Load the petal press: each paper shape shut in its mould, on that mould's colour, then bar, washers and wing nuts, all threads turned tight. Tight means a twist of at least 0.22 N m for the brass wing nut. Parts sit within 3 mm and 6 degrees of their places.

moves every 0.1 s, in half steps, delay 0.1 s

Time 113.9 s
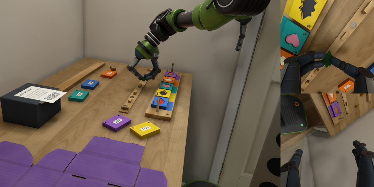C523 R594542522467591524426459554126t500425646i512574647m488574647e668480465 L510582480498600505409500459011t500515629i512487631m488486631e560498409

L521492473511408491500
L521494473511410491500
L521496476509410492500
L521496476508410490500
L519498477508408490500
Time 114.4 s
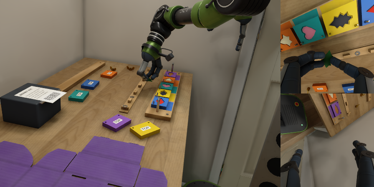C523 R595542522467591524426459554126t500425646i512574647m488574647e668480465 L515581475498599512452510413011t500515629i512487631m488486631e560498409

L521498476508408490500
L521500476507408491500
L520500474506408490500
L520500474504408491500
L518500475503408489500
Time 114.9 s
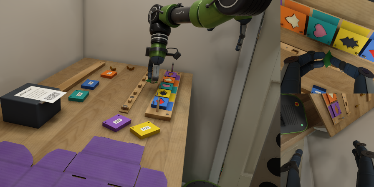C523 R595542522467591524426459554126t500425646i512574647m488574647e668480465 L519581470495599515515516402011t500515629i512487631m488486631e560498408

L519500477501408490500
L517498478500408488500
L517498478497410488500
L519500477496410486500
L521500476493410484500
